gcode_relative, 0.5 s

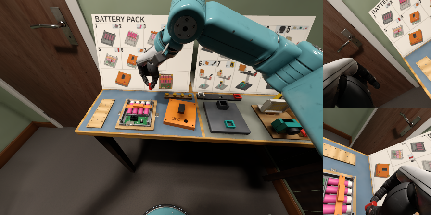R 571 -20 108, 0 -1 -100, 75 66 0, 0, tips 15 35 124, 16 57 125, 6 44 63. L 479 327 216, 0 0 -100, -100 1 0, 29, tips 15 -16 125, 16 -77 126, 7 -44 74. Base. Head -9 49. Camera 249 -12 342, 65 -10 -75, -16 -99 0

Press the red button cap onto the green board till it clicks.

T1 G91 G1 X-78.1 Y39.0 Z-36.3 A-0.1 B0.0 C-32.9 S0.0
T2 G91 G1 X0.0 Y0.0 Z0.0 A0.0 B0.0 C0.0 S28.8
